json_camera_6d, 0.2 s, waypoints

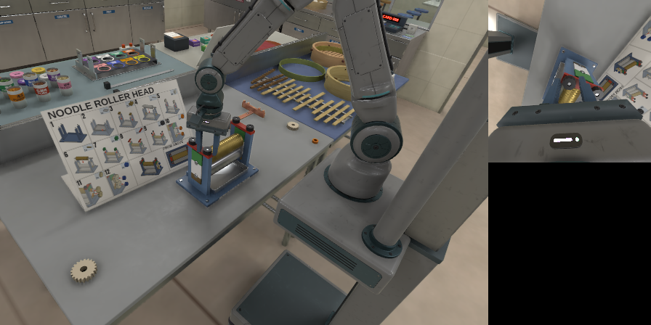R -107 -40 863, -12 77 63, -97 -22 8, 36. Base. Camera 717, 12 -77 -63
{"arm": {"position": [-0.107, -0.040, 0.863], "rotation": [-0.203, 0.605, -0.770, -0.972, -0.221, 0.083], "gripper": 0.036}, "base": [0.000, 0.000, 0.000]}

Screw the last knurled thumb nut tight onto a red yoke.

{"arm": {"position": [-0.107, -0.040, 0.864], "rotation": [0.250, 0.640, -0.726, -0.961, 0.070, -0.269], "gripper": 0.036}, "base": [0.000, 0.000, -0.001]}
